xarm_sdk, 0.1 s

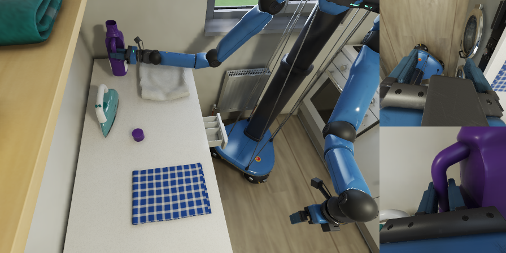R 522 -813 210, 60 -79 8, -80 -60 0, 24. L 679 316 184, 0 0 -100, 61 -79 0, 94. Camera 1021 21 907, -46 -29 -84, -59 80 5
right.set_servo_cartesian([521.8, -813.4, 209.7, 2.6, -85.3, 124.7])
right.set_gripper_position(216)
left.set_servo_cartesian([679.4, 315.8, 184.4, -180.0, -0.2, 37.9])
left.set_gripper_position(850)

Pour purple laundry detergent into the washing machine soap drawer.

right.set_servo_cartesian([523.6, -800.8, 217.7, 9.8, -83.9, 117.0])
right.set_gripper_position(13)
left.set_servo_cartesian([678.3, 316.4, 185.0, -180.1, -0.2, 37.9])
